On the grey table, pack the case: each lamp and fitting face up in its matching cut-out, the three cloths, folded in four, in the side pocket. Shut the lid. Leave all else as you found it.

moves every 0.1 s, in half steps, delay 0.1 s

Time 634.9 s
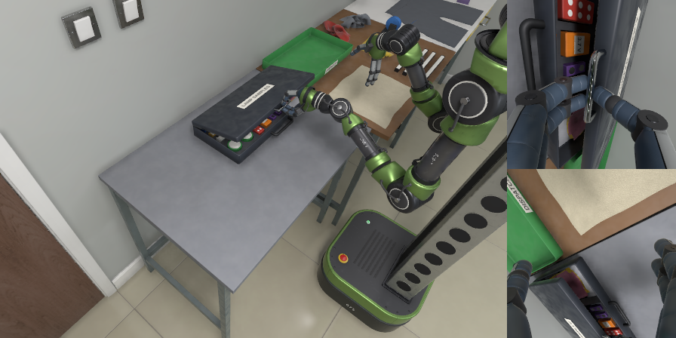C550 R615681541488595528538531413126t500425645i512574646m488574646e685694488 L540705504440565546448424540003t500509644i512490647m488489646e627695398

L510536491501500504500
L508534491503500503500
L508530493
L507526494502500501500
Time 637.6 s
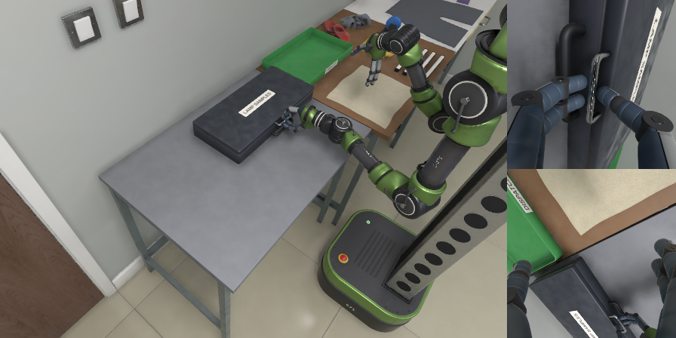C550 R615681541488595528538531413126t500425645i512574646m488574646e685694488 L542720502437562548451421538014t500516645i512485646m488485646e630695394

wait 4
L501498498
hold
hold
L505496496
L507492496
L510488493
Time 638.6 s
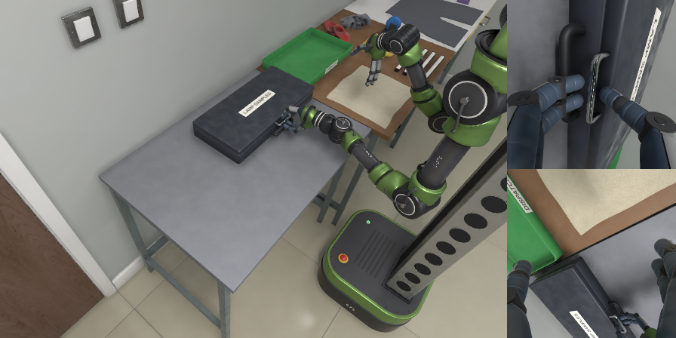C550 R615681541488595528538531413126t500425645i512574646m488574646e685694488 L542719502437562548451421538016t500517645i512484646m488484646e630695394

L514486490
L517482487
L520476484499500498500
L524468481499500496500
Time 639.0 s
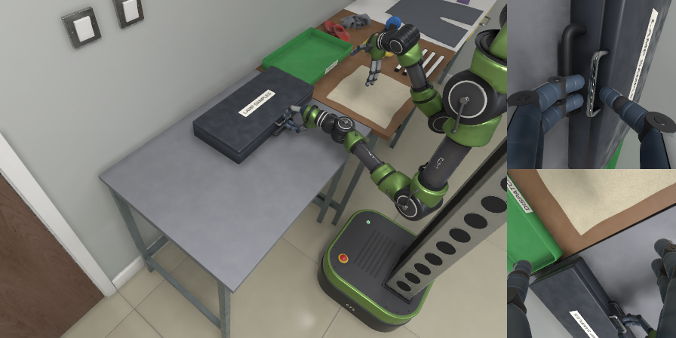C550 R615681541488595528538531413126t500425645i512574646m488574646e685694488 L544717500437562548451421538016t500517645i512484646m488484646e631695391

L525464480496500495500
L527462479496500495500
L525462480494500493500
L522470483
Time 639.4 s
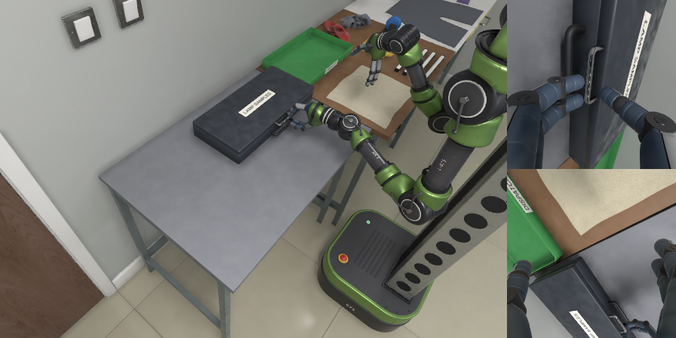C550 R615681541488595528538531413126t500425645i512574646m488574646e685694488 L549711497439564547449423539016t500518645i512484646m488484646e633694388

L516476489497500497500
hold
L505494496499500498500
hold
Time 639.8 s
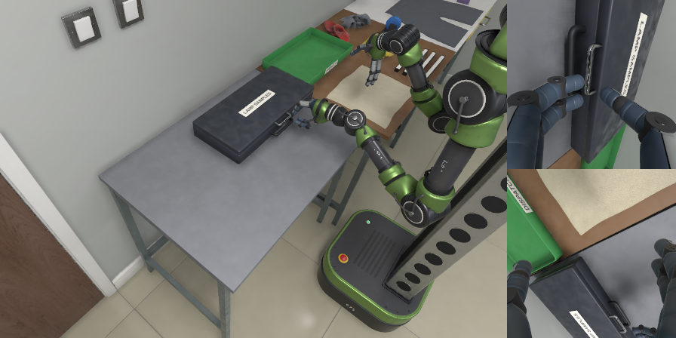C550 R615681541488595528538531413126t500425645i512574646m488574646e685694488 L551708495441567545447425541016t500518645i512484646m488484646e634694387

hold
hold
L501496498t500505500i500495500m500495500
L502492493499498498500t500513500i500487500m500486500
L503484489t500521500i500479500m500479500
